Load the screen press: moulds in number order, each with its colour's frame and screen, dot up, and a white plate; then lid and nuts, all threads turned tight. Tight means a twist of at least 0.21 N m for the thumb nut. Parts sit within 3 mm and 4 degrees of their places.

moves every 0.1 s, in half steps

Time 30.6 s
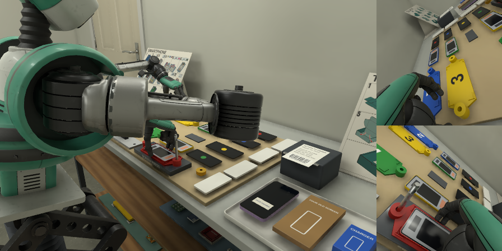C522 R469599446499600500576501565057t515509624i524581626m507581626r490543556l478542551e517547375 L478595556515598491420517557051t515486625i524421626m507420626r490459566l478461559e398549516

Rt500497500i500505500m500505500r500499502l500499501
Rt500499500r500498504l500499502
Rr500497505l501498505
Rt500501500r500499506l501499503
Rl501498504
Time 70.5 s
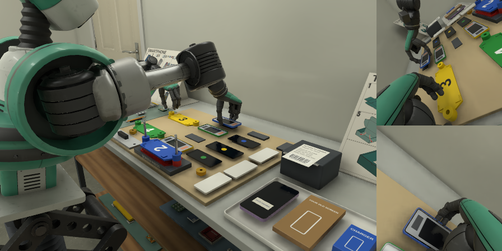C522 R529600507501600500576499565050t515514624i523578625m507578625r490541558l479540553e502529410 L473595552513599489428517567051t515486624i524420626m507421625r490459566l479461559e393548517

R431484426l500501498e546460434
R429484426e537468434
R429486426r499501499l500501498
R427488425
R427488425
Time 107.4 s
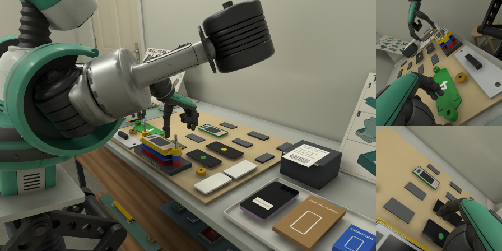C522 R488584447499600499576501565077t515501624i524593626m506593626r490540566l478539559e516511363 L439595524512599488438517577051t515486625i524420626m506420625r490460566l479461560e347543515

R603540524e509530477
R601542526e509526484
R599540526503500497500e507522495
R593542523e506524500
R571540518e505520507
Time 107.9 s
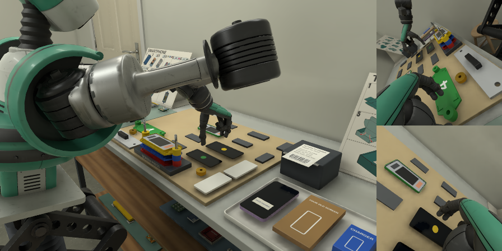C522 R515595454501600500576500565078t515500624i524593626m506593626r490540566l478539560e518518359 L439596524512599488438517577051t515486625i524420626m506420625r490460566l479461560e347544515

R547532513
R520520507
R506508502
R500500500
hold
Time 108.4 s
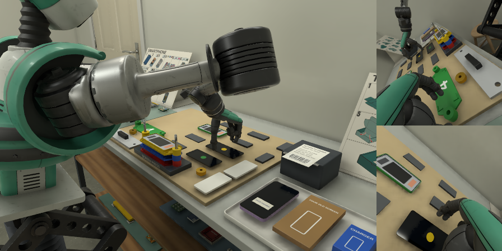C522 R521600456501600500576499565078t515500624i524593626m506593626r490540566l478539560e518520361 L439596524512599488438517577051t515486625i524420626m506420625r490460566l479461560e348543515

hold
hold
hold
R499498502
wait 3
R501510498t500505500i500496500m500495500
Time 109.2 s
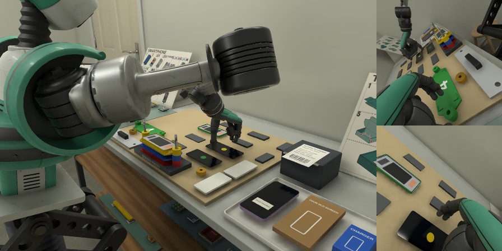C522 R521600456501600500576499565078t515500624i524593626m506593626r490540566l478539560e518520361 L439596524512599488438517577051t515486625i524420626m506420625r490460566l479461560e347543515

R501522498500500503500
R500528497i500496500m500495500
R501524498t500504500i500496500m500495500
R500514500t500504500i500496500m500495500
Rt500504500i500496500m500495500
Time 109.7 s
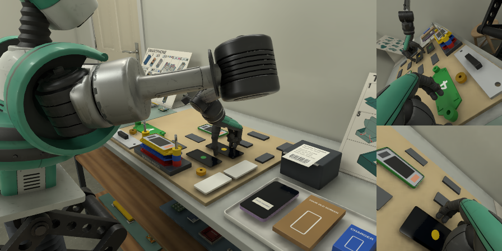C522 R521605456500600500576500565064t515507624i524586626m506586626r490540566l478539560e519523361 L439596524512599488438517577051t515486625i524420626m506420625r490460566l479461560e347543515

R498500499t500504500i500496500m500495500
Rt500504500i500495500m500495500
Rt500504500i500495500m500495500
Rt500504500i500495500m500494500
Rt500499500i500500499m500494500
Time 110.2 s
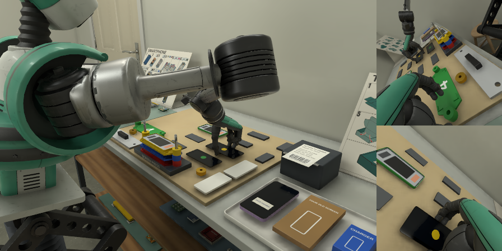C522 R521605456500600500576500565054t515512625i524580626m506580626r490540566l478539560e519523361 L439596524512599488438517577051t515486625i524420626m506420625r490460566l479461560e347543515

Rt500501500i500499500m500499500
Rt500506500i500498500m500498499l500500499
Rt501511499i500495500m500496498r500500497l500500497
Rt501513499i500494500m500494499l501500497
Rt501512499m500495499r500500497
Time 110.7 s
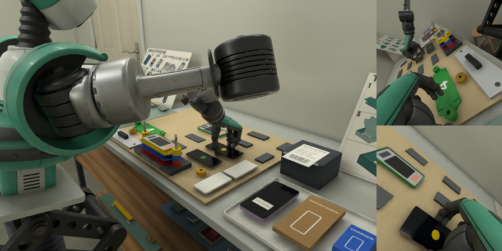C522 R521605455500600500576500565052t515512625i524579626m506579625r490540563l479539557e519523361 L439596524512599488438517577051t515486625i524420626m506420625r490460566l479461560e348543515

R499496502t501513499i499493499m500494499r500500497l501501498
R487480500l501501498
R467460498r500500497l500500498
R437452494r500500497l500500498e495474503
R410452492e494472513
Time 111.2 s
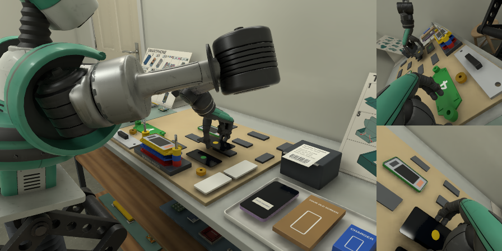C522 R512597455500600500576500565051t515512625i524578625m506579625r491540559l479540554e518520361 L439596524512599488438517577051t515486625i524420626m506420625r490460566l479461560e348544515

R397456492r499501498l500501498e493470523
R394456492500502500500
R394458489
R394464483r500501499l500501499
R396474475e484470547
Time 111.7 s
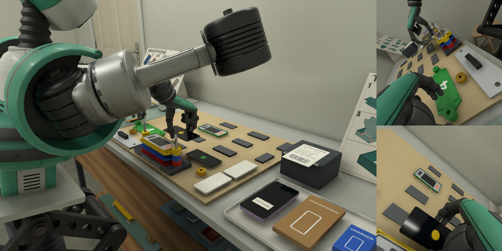C522 R484587451500600501577499564051t515512625i524578625m506579625r490541557l478542552e516513369 L439596524512599488438517577051t515486625i524420626m506420625r490460566l479461560e347544515

R402486470
R427504472499502502500r500501499l500500499
R451516480
R478516489
R493506496
